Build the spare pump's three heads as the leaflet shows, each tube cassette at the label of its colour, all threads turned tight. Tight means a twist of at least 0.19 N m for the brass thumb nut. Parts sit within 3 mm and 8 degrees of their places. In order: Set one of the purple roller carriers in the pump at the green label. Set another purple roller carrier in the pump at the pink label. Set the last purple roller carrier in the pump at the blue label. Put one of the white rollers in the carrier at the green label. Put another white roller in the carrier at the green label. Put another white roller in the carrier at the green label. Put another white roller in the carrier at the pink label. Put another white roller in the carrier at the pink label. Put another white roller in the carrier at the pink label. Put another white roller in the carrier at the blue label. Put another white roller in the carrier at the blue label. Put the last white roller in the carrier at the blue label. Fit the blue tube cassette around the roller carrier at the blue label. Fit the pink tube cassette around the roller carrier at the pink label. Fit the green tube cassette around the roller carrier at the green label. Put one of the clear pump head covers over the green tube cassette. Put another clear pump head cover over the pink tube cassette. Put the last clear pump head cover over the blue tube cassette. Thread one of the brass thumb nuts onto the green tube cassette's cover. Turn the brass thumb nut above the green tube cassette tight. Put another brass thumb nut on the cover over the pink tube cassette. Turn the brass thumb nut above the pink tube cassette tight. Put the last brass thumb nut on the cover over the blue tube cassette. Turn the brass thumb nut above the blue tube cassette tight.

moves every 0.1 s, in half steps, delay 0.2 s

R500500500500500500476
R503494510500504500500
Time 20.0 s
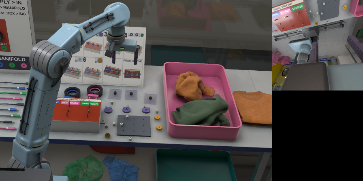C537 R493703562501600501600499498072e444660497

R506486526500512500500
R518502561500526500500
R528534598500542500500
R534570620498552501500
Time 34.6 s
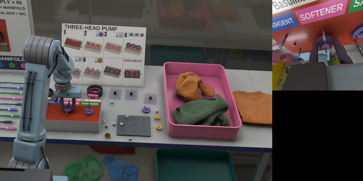C537 R438770568500599483600500498038e434666517

R500506500
hold
hold
R500500500500500500510
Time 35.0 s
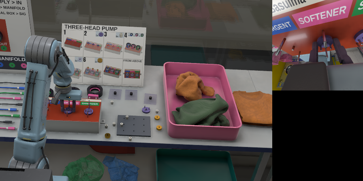C537 R438772568500599483600500498038e434666518

R500500500500500500507
hold
hold
hold
R498498501
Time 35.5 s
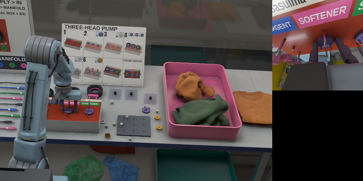C537 R438772568500599483600500498045e434666518

R498488501
R498470501
R519446506502496499500
R555422515504490500500
R591430523505486502503
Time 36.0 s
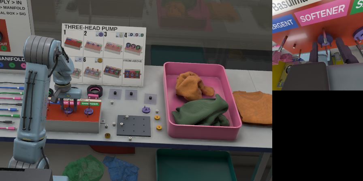C537 R438768568500599483600500499045e433664514

R617462532505480502500
R632492538507478501500e560520521
R638500537507478501500
R639506535509476500500
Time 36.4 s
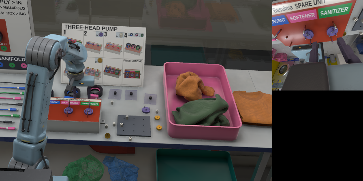C537 R459756574501599487599500511048e442665513

R635514536509476500500
R634538537507478501500
R638574537508476503500
R636598538508476503500
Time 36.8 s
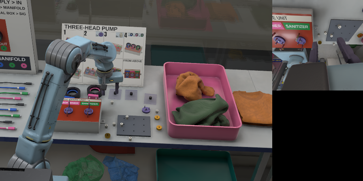C537 R490758582503600494596499528048e458674521

R631602536508478503500
R610586531507482501500
R575552520504488500500
R537520510503494501500
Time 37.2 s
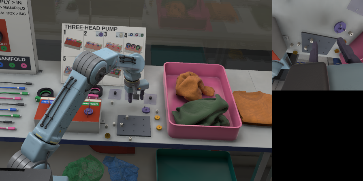C537 R519777589501600498590500544048e478694530

R514508506
R504502503502498499500
hold
hold
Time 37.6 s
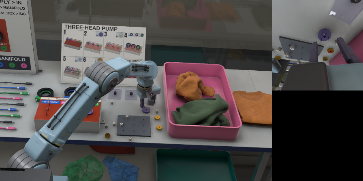C537 R526782591500600500588500548048e482699531

R498506501
R498512501
R498518501
R500522500
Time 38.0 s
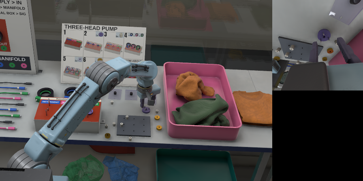C537 R526782592501600501587499549048e482699531

R500524500
R500526500
R500520500
R500512500
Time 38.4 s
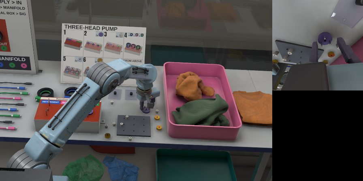C537 R526787592501600500587499549048e483701532

R500506500
hold
hold
hold
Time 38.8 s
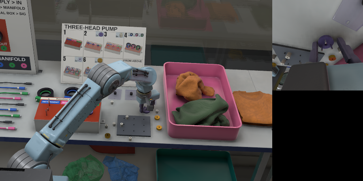C537 R526790592501600500587499549048e483702532

R500500500500500500460
R500500500500500500460
R500500500500500500460
R500500500500500500461
hold
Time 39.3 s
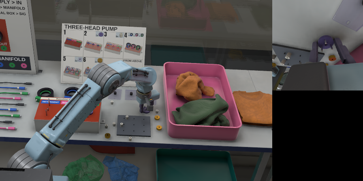C537 R526790592501600500587499549038e483702532

hold
R495490498500502500500
R482474496500504500500
R450440490500508500500
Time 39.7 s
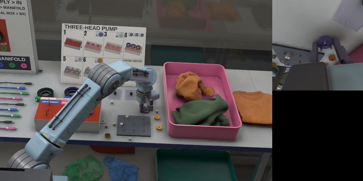C537 R526790592501600500587499549038e483701532

R409400481500512500500
R380374476500516500500
R367366473500520500500
R366390472498520501500
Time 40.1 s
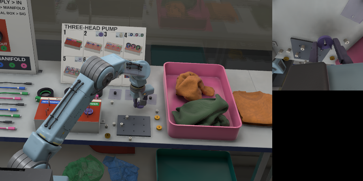C537 R511773589501600501591499542038e469683525

R361420470499520503500
R364460471499520503500
R367486473498518501500
R365496473498518501500
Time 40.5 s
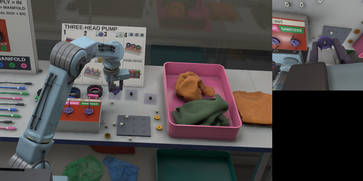C537 R482752582501600501596499527038e449667513

R366500472498520501500
R366510472500520500500
R367526473500518500500
R370548474498518501500
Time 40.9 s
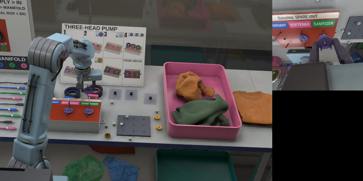C537 R452752576501600501599499512038e435661506

R370572474499520503500e470506520
R389570476501518502500e475508526
R427544484500512500500
R464516491
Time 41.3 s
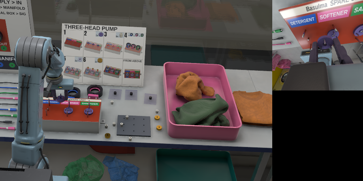C537 R423764571500600500600500498038e427661509

hold
hold
hold
hold
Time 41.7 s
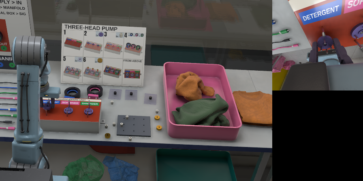C537 R416768569500600500600500495038e426662510

R500506500
R500510500500502500500
R500516500
R500518500
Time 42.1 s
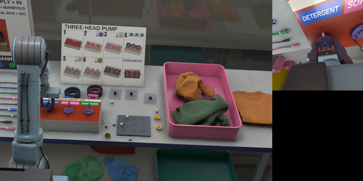C537 R416769569500600500600500494038e426662511

R500518500
R500512500
R500506500
hold
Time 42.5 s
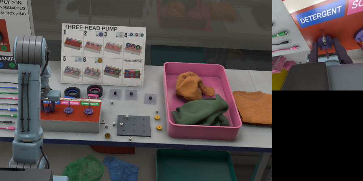C537 R416772569500600500600500494038e426663513

hold
R500500500500500500510
R500500500500500500507
hold
hold
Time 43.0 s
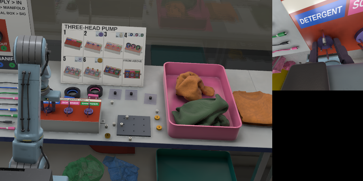C537 R416773569500600500600500494045e426663513

R498500501
R498498501
R498488501
R500470500500498500500
R520448499500488500500
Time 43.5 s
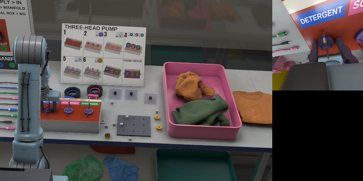C537 R416772569500600500600500494045e426663513

R550426497500470500500
R579432496500454500474
R598460495500440500500
R606490495500436500500
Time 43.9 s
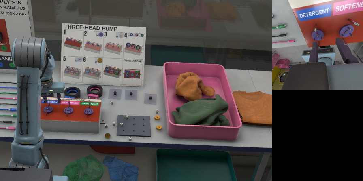C537 R426758568501600501599499515043e429659502

R610498495500434500500
R609500494500434500500
R610504495500434500500
R614510495500432500500
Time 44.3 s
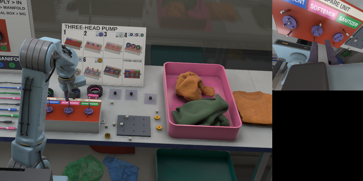C537 R450756567500600501580499561019e437659501

R618526494500428500500
R627558494500424500500
R629588493502424499500
R603600495502438499500
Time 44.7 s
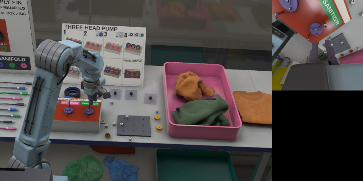C537 R477763566500600500536500593019e452664505

R572594497501454497500
R536568500500476500500
R509538500500492500500
R500514500
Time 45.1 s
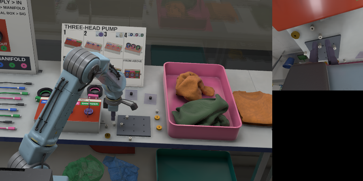C537 R494782565500600500503500600019e469675512

hold
hold
R498506501
R498512501
R500518500
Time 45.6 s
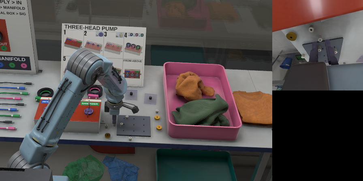C537 R494784565501600500502500600019e470676513

R500520500
R500518500
R500512500
R500508500
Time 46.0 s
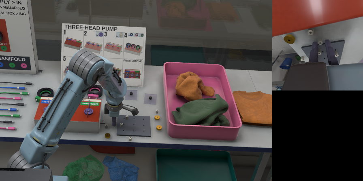C537 R494788565501600500502500600019e471677515

hold
hold
hold
R500498500500500500481
